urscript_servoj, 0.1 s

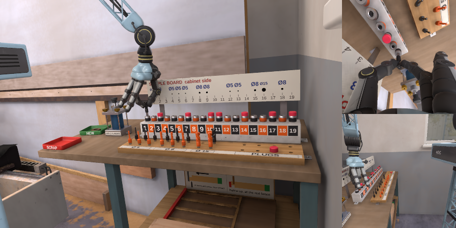R joints 2 53 -37 108 63 44 147, 633 -281 152, 10 14 -98, -67 74 3, 7, tips 0 -16 175, 30 101 174, 0 14 177, -30 106 172. Torso joints 677. Base. Camera -398 -556 311, 97 16 -20, 14 -98 -10
servoj([0.0391, 0.9169, -0.6452, 1.8869, 1.1053, 0.7673, 2.5733])
rq_move(243)
set_thumb([0.000, -0.016, 0.175])
set_index([0.030, 0.101, 0.174])
set_middle([0.000, 0.014, 0.177])
set_ring([-0.030, 0.106, 0.172])
set_torso([0.677])
set_base([0.000, 0.000, 0.0000])

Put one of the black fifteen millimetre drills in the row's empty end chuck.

servoj([0.0450, 0.9265, -0.6387, 1.8821, 1.1123, 0.7622, 2.5676])
rq_move(255)
set_thumb([0.000, 0.007, 0.163])
set_index([0.030, 0.108, 0.170])
set_middle([0.000, -0.021, 0.157])
set_ring([-0.030, 0.108, 0.170])
set_base([0.000, 0.000, -0.0004])
